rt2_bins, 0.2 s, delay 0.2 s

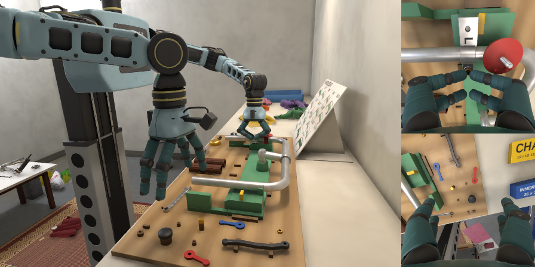R 397 -376 164, -1 0 -100, -26 -96 0, 112, tips 19 -66 131, 19 66 131, -19 66 131, -19 -66 131. L 488 149 72, -1 -13 -99, 100 -5 0, 3, tips 19 9 109, 19 -9 109, -19 -9 109, -19 9 109. Base. Camera 585 -776 364, -31 91 -26, 95 30 -6

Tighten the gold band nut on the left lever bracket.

0 128 128 128 128 128 128 0 128 128 128 128 128 128 128 128 128 128 128 128 126 128 128 128 128 106 255 128 126 126 128 130 125 128 131 126 128 125 126 128 128 128
